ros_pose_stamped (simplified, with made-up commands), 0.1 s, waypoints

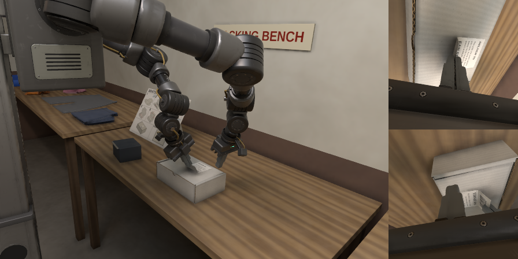R 563 -97 129, -3 34 -94, -99 -15 -2, 0. L 480 -5 112, 49 8 -87, 86 13 50, 0. Base. Camera -41 -848 583, 51 80 -32, 85 -53 4
right_pose: {position: {x: 0.5628, y: -0.0968, z: 0.1285}, orientation: {x: -0.747, y: 0.642, z: 0.125, w: 0.120}}
right_gripper: {position: 0.0000}
left_pose: {position: {x: 0.4803, y: -0.0046, z: 0.1123}, orientation: {x: 0.629, y: 0.734, z: 0.196, w: 0.168}}
left_gripper: {position: 0.0003}
base: {forward: 0.0000, left: 0.0000, turn_left: 0.000}

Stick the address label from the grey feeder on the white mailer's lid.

right_pose: {position: {x: 0.5644, y: -0.0605, z: 0.1234}, orientation: {x: -0.746, y: 0.644, z: 0.121, w: 0.119}}
left_pose: {position: {x: 0.4772, y: -0.0043, z: 0.1073}, orientation: {x: 0.629, y: 0.734, z: 0.195, w: 0.168}}
left_gripper: {position: 0.0000}
base: {forward: 0.0001, left: 0.0000, turn_left: -0.001}
